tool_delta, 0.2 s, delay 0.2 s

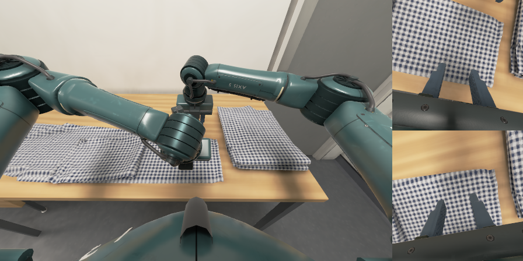R -5 331 393, -1 98 20, 100 1 0, 40. L -23 336 248, 0 88 48, 100 0 0, 40. Base. Head 0 43. Camera 1281, 0 68 73, 100 0 0

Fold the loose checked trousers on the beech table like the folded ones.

R500500500 L500500500 B500458500
